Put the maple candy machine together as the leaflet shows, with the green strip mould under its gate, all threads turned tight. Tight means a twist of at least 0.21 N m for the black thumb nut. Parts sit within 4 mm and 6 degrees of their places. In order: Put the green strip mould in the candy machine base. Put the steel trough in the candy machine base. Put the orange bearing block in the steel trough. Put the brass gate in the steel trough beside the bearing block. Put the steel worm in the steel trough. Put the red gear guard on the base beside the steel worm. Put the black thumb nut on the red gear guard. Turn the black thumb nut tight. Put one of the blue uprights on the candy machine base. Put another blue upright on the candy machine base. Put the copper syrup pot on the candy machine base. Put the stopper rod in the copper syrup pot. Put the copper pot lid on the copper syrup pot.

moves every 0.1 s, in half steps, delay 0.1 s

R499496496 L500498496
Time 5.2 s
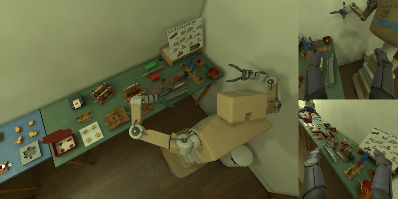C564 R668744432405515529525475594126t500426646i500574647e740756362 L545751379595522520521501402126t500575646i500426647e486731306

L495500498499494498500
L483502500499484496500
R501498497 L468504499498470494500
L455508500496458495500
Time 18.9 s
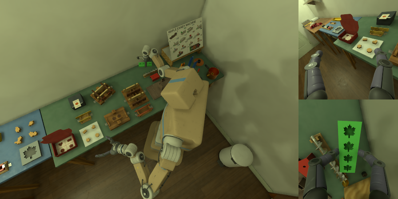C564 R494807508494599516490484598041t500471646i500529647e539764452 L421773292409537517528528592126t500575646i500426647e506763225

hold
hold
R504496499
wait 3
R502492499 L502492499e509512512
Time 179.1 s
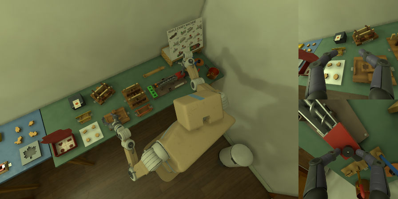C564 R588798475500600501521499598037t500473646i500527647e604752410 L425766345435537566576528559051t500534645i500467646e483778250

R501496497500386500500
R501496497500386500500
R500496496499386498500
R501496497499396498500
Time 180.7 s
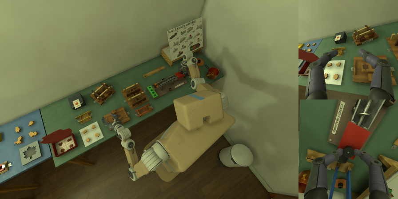C564 R588799475500600501429499571023t500481645i500520646e604751410 L425766345435537566576528559051t500534645i500467646e483778250

R499496498500616500500
R499496498500620500500t500530484
R501496497503620501500
R501496497503616501500
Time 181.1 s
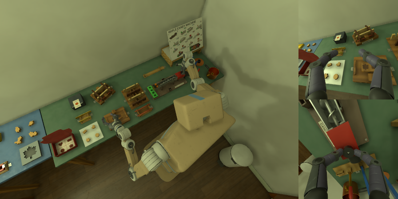C564 R588799475500600500496500600022t500481645i500520646e604752410 L425766345435537566576528559051t500534645i500467646e483778250

R500496496500614500500
R501496497500618500500
R501494497501618502500
R500494496501620502500
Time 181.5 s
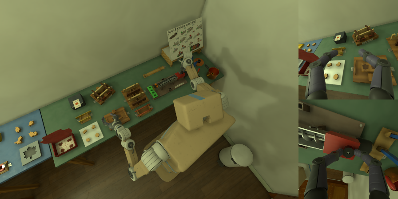C564 R588799475500600501579499562022t500481645i500520646e603751410 L425766345435537566576528559051t500534645i500467646e483778250

R500496496500618500500
R500496496500618500500e486478509
R500494496501618502500
R500494496501618502500
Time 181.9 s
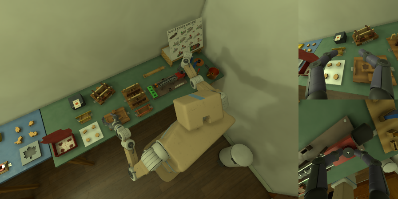C564 R588799475500600501598500481022t500481645i500520646e601748412 L425766345435537566576528559051t500534645i500467646e483778250

R500496496501616502500
R500496496500618500500
R500494496498618501500
R500494496499612503500e478462508
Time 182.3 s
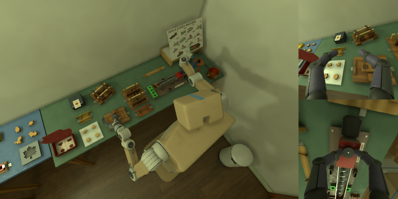C564 R588799475500600501551501414022t500481645i500519646e597742414 L425766345435537566576528559051t500534645i500467646e483778250

R500494494501572502500
R500494496502530499500
hold
hold
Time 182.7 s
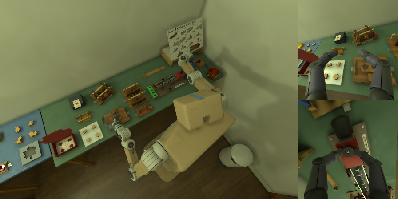C564 R587799475500600501512501401022t500481645i500519646e595737415 L425766345435537566576528559051t500534645i500467646e484778250

hold
hold
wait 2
R502492495
hold
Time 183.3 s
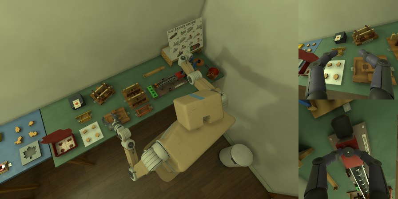C564 R587799475500600501512501401022t500481645i500519646e594737415 L425766345435537566576528559051t500534645i500467646e483778250

hold
hold
R500492496500526500500
R500494496500548500500
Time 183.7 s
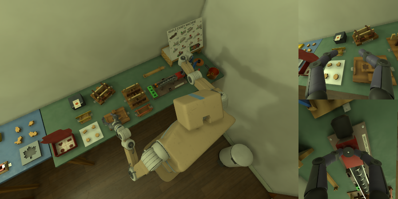C564 R587799475500600501510501401022t500481645i500519646e595737415 L425766345435537566576528559051t500534645i500467646e484778250

R500492494500540500500
hold
hold
hold
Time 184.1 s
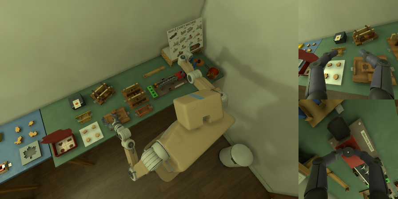C564 R587799475500600500489500401022t500481645i500519646e593735416 L425766346435537566576528559051t500534645i500467646e484778250

R502494495503528501500
R502494495501548502500
R500492494500540500500
hold
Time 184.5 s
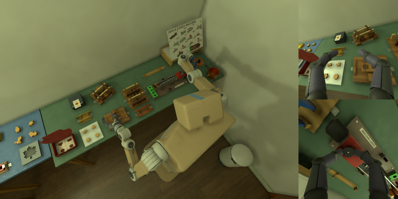C564 R588799475500600501470501405022t500481645i500519646e593734416 L425766345435537566576528559051t500534645i500467646e484778250

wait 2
Rt500524489i500465482
Rt500509497i500487496
Rt500499500i500501500
Rt500497500i500503500
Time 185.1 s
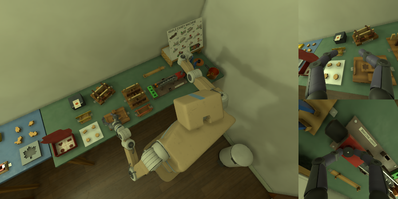C564 R588799475500600501468501405024t500480646i500520646e593733416 L425766345435537566576528559051t500534645i500467646e484778250

Rt500496500i500505500
Rt500495500i500506500
Rt500495500
Rt500498500i500502500
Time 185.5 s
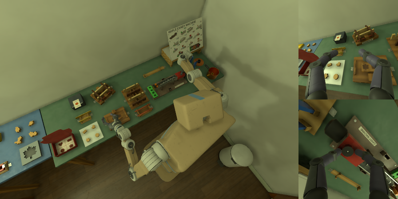C564 R587798475500600501467501406035t500474646i500525646e593733416 L425766345435537566576528559051t500534645i500467646e484778250

R503496497500494500500i500501500
R503496497500456500500e506514498
R502496495500414500500
R502498495500392500500
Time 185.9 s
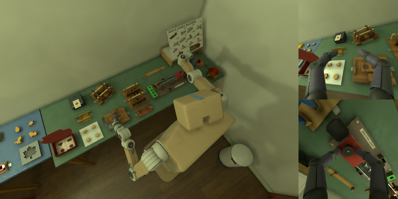C564 R587798475500600501486501401037t500473646i500527646e593734416 L425766345435537566576528559051t500534645i500467646e483778250

R500496496500388500500
R503496497502388499500e522538490
R502496495502394499500
R502498495500434500500
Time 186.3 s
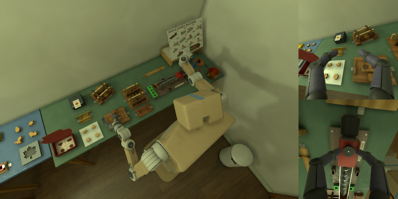C564 R587798475500600501563501422037t500473646i500527646e597741414 L425766345435537566576528559051t500534645i500467646e483778250

R501496497500476500500
R501496497
hold
Rt500505500i500494500
R503498497501500502500t500511500i500488500
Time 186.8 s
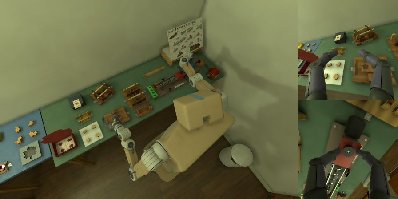C564 R587798475500600501577500436037t500473646i500527646e599744413 L425766345435537566576528559051t500534645i500467646e483778250

R503500497t500503500i500498500
Rt500509497i500487496
R500498496500504500500t500519491i500471486
R500498496500526500500t500530485i500458475
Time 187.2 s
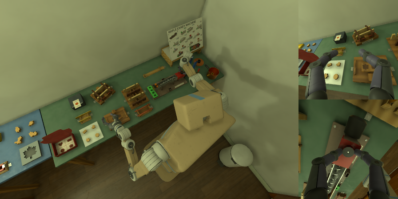C564 R588799475500600501577501436026t500479646i500521646e599744413 L425766345435537566576528559051t500534645i500467646e483778250

R500496496500544500500t500530484i500458474
R500496496500534500500t500530484i500458474
R502496495500516500500
R503494497t500530485
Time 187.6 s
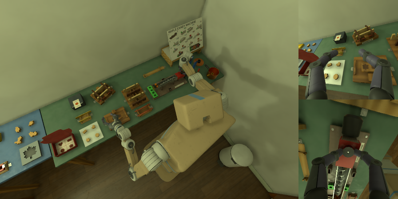C564 R587799475500600501563501423022t500480645i500520645e597742414 L425766345435537566576528559051t500534645i500467646e483778250

hold
R506496498500504500500
R506496498500526500500
R506494498500544500500
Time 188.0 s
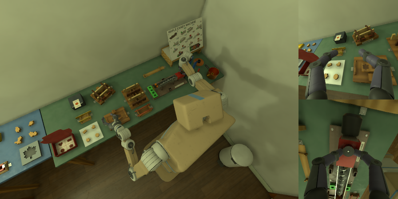C564 R587799475500600501560501420021t500481645i500519645e597742414 L425766345435537566576528559051t500534645i500467646e483778250

R506496500502536499500
R508496499502518499500
hold
hold
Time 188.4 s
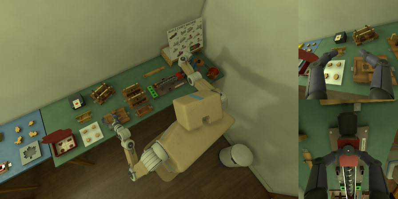C564 R586799475500600501543501409021t500481645i500519645e595740414 L425766345435537566576528559051t500534645i500467646e483778250

Rt500523489i500467483
Rt500508497i500488496
Rt500499500i500501500
Rt500497500i500503500
Rt500496500i500504500
Rt500483500i500518500
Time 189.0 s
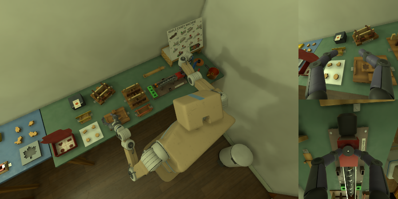C564 R587799475500600501541501409026t500478645i500521646e596739414 L425766345435537566576528559051t500534645i500467646e483778250

R503496497t500478501i500520501
Rt500485501i500516501
Ri500509500
Ri500503500
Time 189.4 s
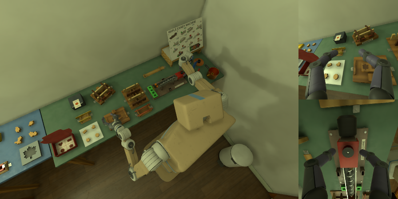C564 R588799475500600501541501409063t500458646i500538647e596739415 L425766345435537566576528559051t500534645i500467646e483778250

R500494496i500501500
R495482493501498502500
R493466492
R495446493e506484511
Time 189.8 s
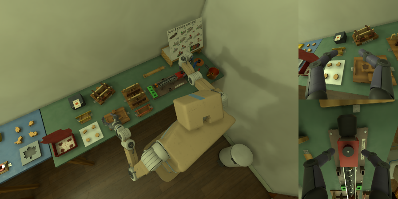C564 R587798475500600501541501409066t500458646i500541646e596739415 L425766345435537566576528559051t500534645i500467646e483778250

R502432499499498498500e510474515
R515434516500494496500e504460518
R527442539505486492500
R544452565510478488500
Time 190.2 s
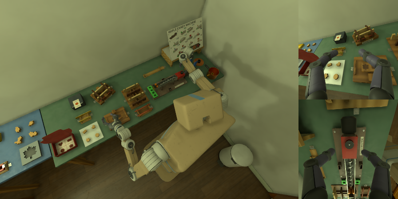C564 R587786477501600502543501410066t500458646i500541646e598734417 L425766345435537566576528559051t500534645i500467646e483778250

R552456583513470484500
R556464586517466483500
R559470583519462482500
R560480574524456485500e543492512
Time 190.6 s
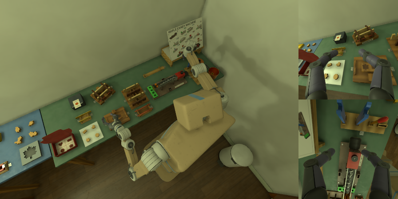C564 R596778491509599508558502418066t500458646i500541646e600720421 L425766345435537566576528559051t500534645i500467646e483778250

R563484566529448487500e548554501
R567488554533440485500
R557494528533442490500
R547496506532444494500
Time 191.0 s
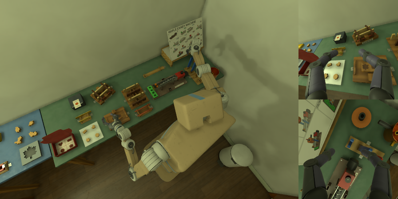C564 R611774508514594532585506448066t500458646i500541646e610728422 L425766345435537566576528559051t500534645i500467646e483778250

R540500487533442498500
R536500471536436499500
R533502456537434501500
R533506445537434501500
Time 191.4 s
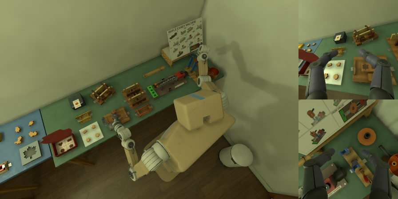C564 R619774508496583556599511490066t500458646i500541646e615751412 L425766345435537566576528559051t500534645i500467646e483778250

R528516438533440498500
R522522434529444493500
R514522439522454492500
R507516455515468494500
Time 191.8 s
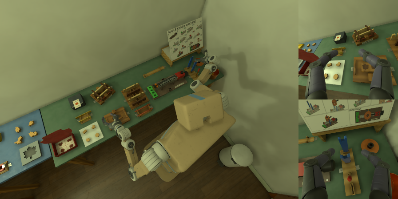C564 R625776496469567567593506536066t500458646i500541646e602756406 L425766346435537566576528559051t500534645i500467646e483778251

R501508474509482496500
hold
hold
R499496498
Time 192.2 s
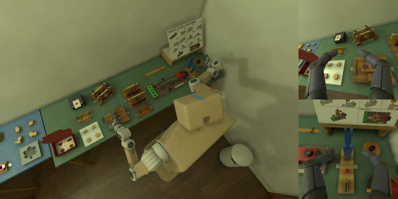C564 R626779490462563567587499550066t500458646i500541646e598753407 L425766345435537566576528559051t500534645i500467646e483778251

hold
hold
R499498498
hold
R499498498
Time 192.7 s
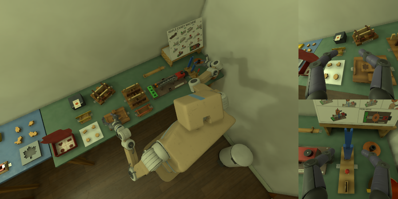C564 R625779490462563567587500550066t500458646i500541646e598753407 L425766345435537566576528559051t500534645i500467646e483778250

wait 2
R497512503t500505500i500495500
R492530512
R489542517t500505500i500495500
R488544519t500505500i500495500
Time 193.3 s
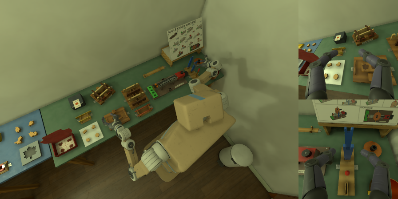C564 R624783491461564567587500550060t500462646i500538647e599754407 L425766345435537566576528559051t500534645i500467646e483778250

R490538514t500505500i500495500
R493526509t500505500i500495500
R497512503498502501500t500505500i500495500
Rt500505500i500495500
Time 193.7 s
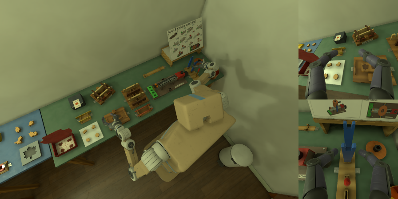C564 R623791495461563567586500550051t500467646i500534647e601757405 L425766346435537566576528559051t500534645i500467646e483778250

Rt500505500i500495500
Rt500506500i500495500
Rt500506500i500495500
Rt500506500i500495500
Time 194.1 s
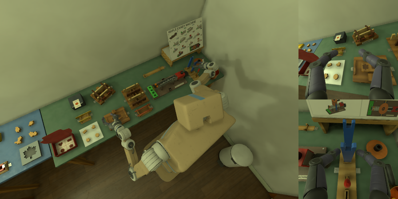C564 R622792495462564567587501549039t500473646i500528647e602757405 L425766345435537566576528559051t500534645i500467646e483778250

Rt500506500i500495500
Rt500506500i500495500
Rt500501500i500499500
Rt500512495i500481493
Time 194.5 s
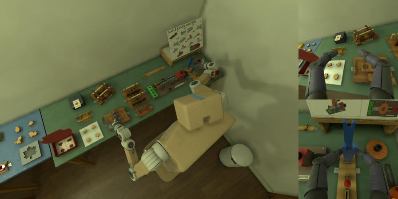C564 R622792495462564567587501549028t500479646i500524647e602757405 L425766345435537566576528559051t500534645i500467646e483778250

Rt500524488i500464482
Rt500532482i500455472
Ri500456473
R500494496i500455473
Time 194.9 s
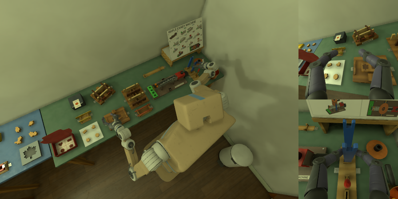C564 R622792495462564567587501549023t500482645i500522646e602757405 L425766346435537566576528559051t500534645i500467646e483778250

R500484496t500530484
R501474497
R499464498
R501456497
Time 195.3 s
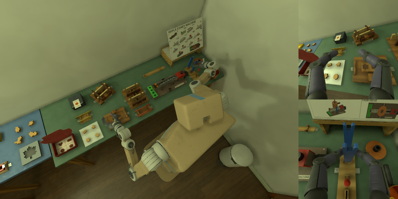C564 R622789495462564567587501550023t500482645i500522646e601756406 L425766345435537566576528559051t500534645i500467646e483778250

R500454496
R500458496
R499472498
hold
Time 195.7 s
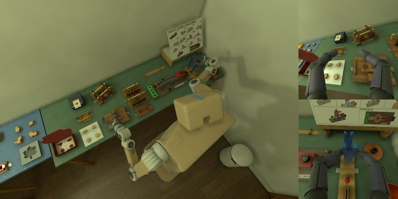C564 R622781495462564567587500549023t500482645i500522646e600754407 L425766345435537566576528559051t500534645i500467646e483778250

hold
R500496496
hold
R499494496502500499500
R486482503
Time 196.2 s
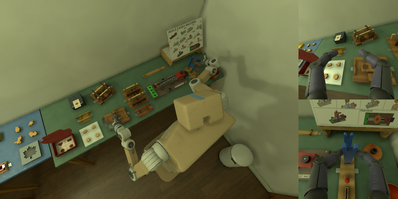C564 R622780495462564567587501549023t500482645i500522646e600754407 L425766345435537566576528559051t500534645i500467646e483778250

R471466507502500499500
R441454503503500501500
R417446495504500500500
R395446482
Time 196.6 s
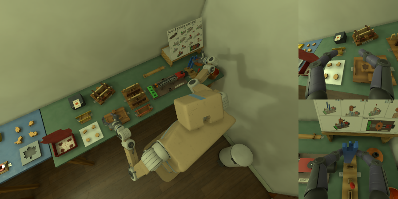C564 R614774497462563568587500549023t500482645i500522646e597754406 L425766346435537566576528559051t500534645i500467646e483778250

R384452469
R380460459
R385466456
R384470454500500500500
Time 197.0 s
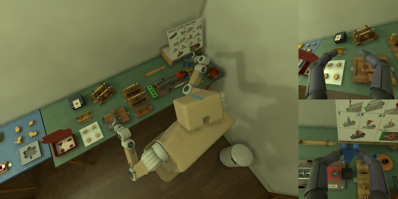C564 R590765491463563568587499549023t500482645i500522646e588759397 L425766345435537566576528559051t500534645i500467646e483778250

R383474450
R387484448
R388494446
R397506447500500500500
